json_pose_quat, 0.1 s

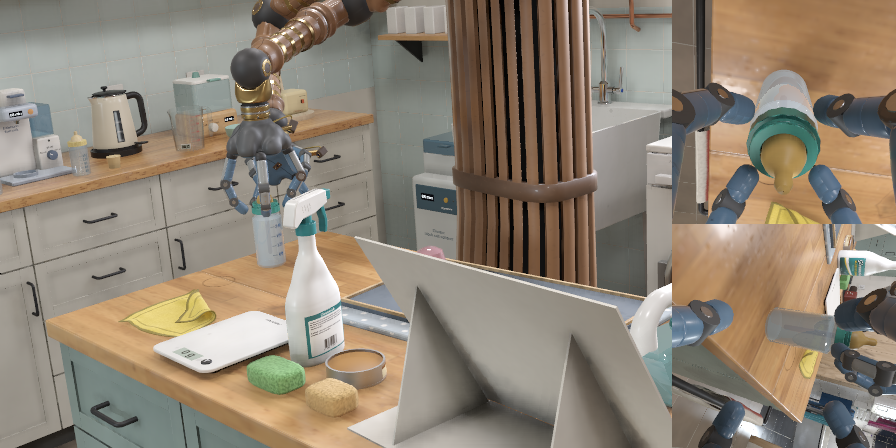R 480 -148 107, 41 81 -42, 77 -5 64, 110, tips 0 -65 179, 65 0 179, 0 64 179, -64 0 179. L 601 -6 133, 0 0 -100, -89 45 0, 70, tips 0 45 178, 44 0 179, 0 -45 179, -45 0 179. Camera 1559 1820 632, -51 -82 -26, -83 54 -9
{"right": {"position": [0.480, -0.148, 0.107], "rotation": [0.085, -0.496, -0.683, -0.530], "gripper": 0.110, "thumb": [0.000, -0.065, 0.179], "index": [0.065, 0.000, 0.179], "middle": [0.000, 0.064, 0.179], "ring": [-0.064, 0.000, 0.179]}, "left": {"position": [0.601, -0.006, 0.133], "rotation": [0.001, -0.523, 0.852, -0.002], "gripper": 0.070, "thumb": [0.000, 0.045, 0.178], "index": [0.044, 0.000, 0.179], "middle": [0.000, -0.045, 0.179], "ring": [-0.045, 0.000, 0.179]}}

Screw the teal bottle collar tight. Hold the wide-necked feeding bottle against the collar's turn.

{"right": {"position": [0.498, -0.133, 0.099], "middle": [0.000, 0.065, 0.179], "ring": [-0.065, 0.000, 0.179]}, "left": {"rotation": [0.001, -0.689, 0.725, -0.001], "index": [0.045, 0.000, 0.179], "middle": [0.000, -0.046, 0.179]}}
